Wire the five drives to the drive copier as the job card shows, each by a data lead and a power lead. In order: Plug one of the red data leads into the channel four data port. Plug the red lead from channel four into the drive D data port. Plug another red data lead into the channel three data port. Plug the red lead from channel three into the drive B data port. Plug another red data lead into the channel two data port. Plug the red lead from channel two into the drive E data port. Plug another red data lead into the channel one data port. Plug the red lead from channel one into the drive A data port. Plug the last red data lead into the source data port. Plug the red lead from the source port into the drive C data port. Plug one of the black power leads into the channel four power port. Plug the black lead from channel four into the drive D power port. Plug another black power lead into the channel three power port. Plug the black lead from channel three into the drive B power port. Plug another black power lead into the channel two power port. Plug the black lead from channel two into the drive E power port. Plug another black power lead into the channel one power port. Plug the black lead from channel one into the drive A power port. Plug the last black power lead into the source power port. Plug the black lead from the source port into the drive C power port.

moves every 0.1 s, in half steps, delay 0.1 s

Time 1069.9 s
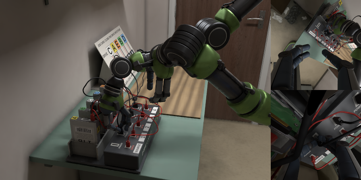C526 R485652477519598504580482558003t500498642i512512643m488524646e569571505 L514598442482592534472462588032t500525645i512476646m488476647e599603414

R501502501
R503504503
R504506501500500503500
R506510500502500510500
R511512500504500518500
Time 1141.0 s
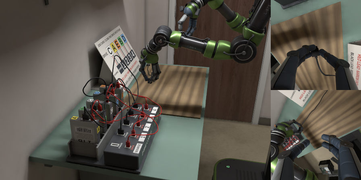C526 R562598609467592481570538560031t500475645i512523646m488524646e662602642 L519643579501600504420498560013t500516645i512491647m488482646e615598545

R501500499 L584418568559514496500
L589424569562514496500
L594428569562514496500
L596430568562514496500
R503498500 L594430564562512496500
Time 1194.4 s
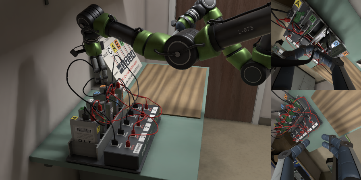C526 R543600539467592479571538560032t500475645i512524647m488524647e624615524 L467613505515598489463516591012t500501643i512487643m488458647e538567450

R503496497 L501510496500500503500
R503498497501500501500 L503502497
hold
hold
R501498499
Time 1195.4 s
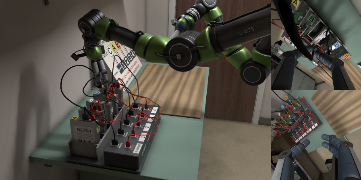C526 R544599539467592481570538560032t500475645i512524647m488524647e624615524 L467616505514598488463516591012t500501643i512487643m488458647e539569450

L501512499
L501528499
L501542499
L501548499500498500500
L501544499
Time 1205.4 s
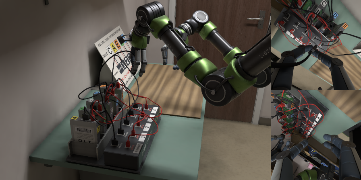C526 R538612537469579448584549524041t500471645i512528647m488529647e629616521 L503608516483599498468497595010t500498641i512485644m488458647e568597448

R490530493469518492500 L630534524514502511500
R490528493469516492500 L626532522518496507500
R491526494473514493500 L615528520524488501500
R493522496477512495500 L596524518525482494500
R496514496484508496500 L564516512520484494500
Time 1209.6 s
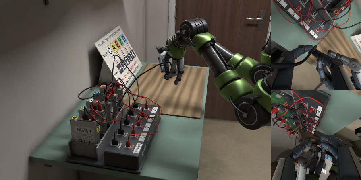C526 R535618533466566433589545499027t500477645i512522647m488521647e633617518 L533616523479597514461478590016t500498641i512485644m488446647e591610436

R499490460
R498496470
R498500479
R496500482
R497500483
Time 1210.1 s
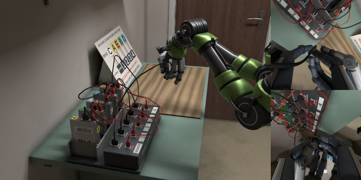C526 R534617526465565433589546498027t500477645i512522647m488521647e636617515 L534616523479597514461478590016t500498641i512485644m488446647e591611436

R497500483
R497502483
R497502483
hold
R500500492
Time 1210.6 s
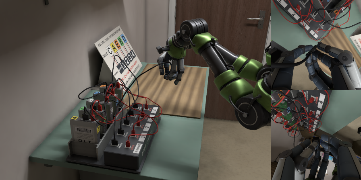C526 R533617523465565433589546498027t500477645i512522647m488521647e637617515 L533616523479597514461478590016t500498641i512485644m488446647e591611436

hold
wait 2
Rt500509500m500492500
hold
Rt500507500m500493500
Rm500488498
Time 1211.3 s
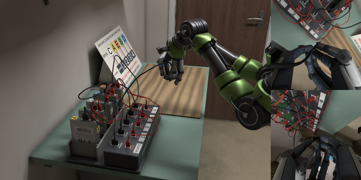C526 R533617523465565432589546498021t500482646i512522647m488519648e636617515 L534616522479597514461478590016t500498641i512484644m488446647e591611436

Rt500505499m500484496
R503500497501502501500t500508499
Rt500511498 L501496499501498499500
Rt500513497
Rt500514496
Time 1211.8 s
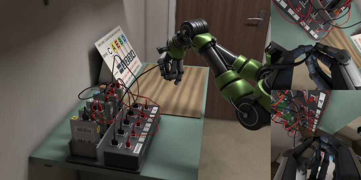C526 R533617523465565433589545498019t500484646i512522647m488518649e636617515 L534616522478597514462478590016t500498641i512484644m488446647e592611435

Rt500515495
hold
hold
R504502496 Lt500519503i500490503m500530500
Lt500538504i500488504
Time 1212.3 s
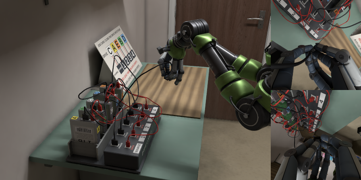C526 R533617523465565433589545498017t500487646i512522647m488520649e636617515 L534617522479597515462478590016t500498641i512484644m488447647e592611435

Lt500542503i500487503
Lt500536501i500494501
Li500501500
Lt500518499
L493482510
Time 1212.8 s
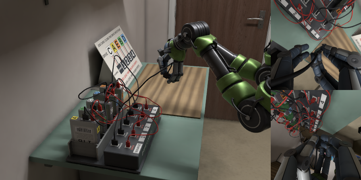C526 R532616524464565433589546497017t500486646i512522647m488519649e635617516 L535618521479597515462478590038t500530645i512473647m488475647e593612434

L493480510t500512500
L496470507t500511500
L497460503t500509500
L499450501t500508500
L500442500t500508500
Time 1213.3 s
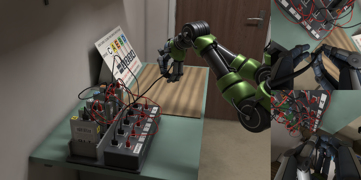C526 R532615524464565433589546497017t500486646i512522647m488519649e635617516 L535618521479597514462478590038t500531646i512476647m488476647e593611434

L501438499t500508500
L501440496t500508500
Rt500499499 L503454491t500505500
R504502493 L504458490t500503501
Rt500500498 L506460489t500501501
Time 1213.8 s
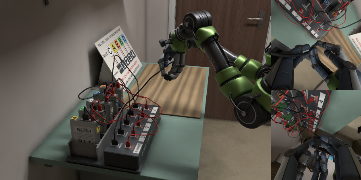C526 R533617523465565433589545497019t500483647i512522647m488517649e637617514 L535607520479597515461478589040t500533646i512476647m488476647e590610438

Rt500505496 L508466489t500497500
Rt500511495 L507474490t500493500
Rt500516494 Lt500493499
hold
Lt500497500
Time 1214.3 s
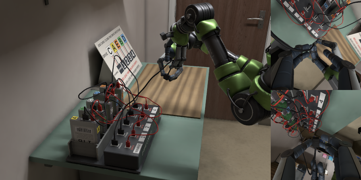C526 R533617523464565433589546497018t500484644i512522647m488517649e637617514 L536602519479597515461478589035t500527646i512476647m488476647e589609440

hold
Lt500499500
hold
hold
hold
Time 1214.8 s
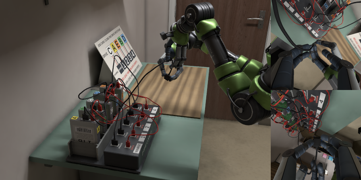C526 R533617523464565433589546497017t500486644i512522647m488519649e637617514 L536602519479597515461478589032t500525646i512476647m488476647e589609440

hold
hold
hold
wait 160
R501498501503498500500 L501500493508512500500
R499498504 L503500486520524500500
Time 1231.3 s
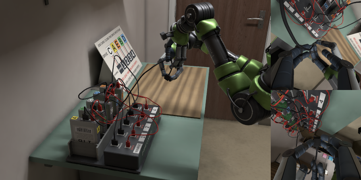C526 R533617523464565433589546497017t500486644i512522647m488519649e637617514 L536602519479597515461478589032t500525646i512476647m488476647e589609440

L504500482528534500500
L504498479530536498500
L504498484523526500500
L504498490
hold
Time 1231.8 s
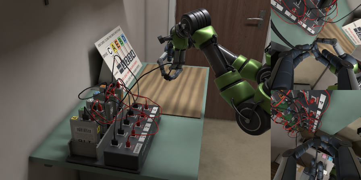C526 R533617523465566433589546499017t500486644i512522647m488519649e636617515 L537602516484593533478464591032t500525646i512476647m488476647e590612431

R503498500
hold
hold
hold
L500520503502498507500
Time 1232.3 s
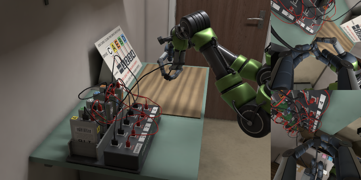C526 R533617523465566433589546499017t500486644i512522647m488519649e636617515 L537602516485592535480462590032t500525646i512476647m488476647e591612429

L499542510504498513500
L497562514506496520500
L497566514507496521500
L497558511
L497544509
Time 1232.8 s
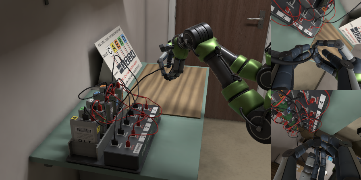C526 R533617523465566433589546499017t500486644i512522647m488519649e636617515 L536611519475589538482458589032t500525646i512476647m488476647e596614424

L497530506
L499518504
hold
hold
L501500499
